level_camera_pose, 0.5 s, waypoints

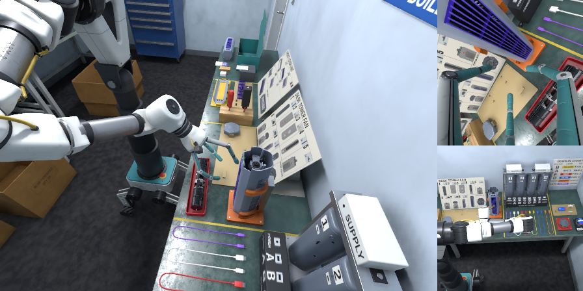R 44 577 428, 63 77 -6, -77 63 9, 85, tips 0 -52 200, 41 23 200, -41 23 200. Base. Camera 754, 3 74 68, 100 -4 0
R511644357563577494423563509085t500500500i500500500m500500500 B500500500

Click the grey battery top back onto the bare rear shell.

R519655409523597498403523511104t500493500i510506500m490506500
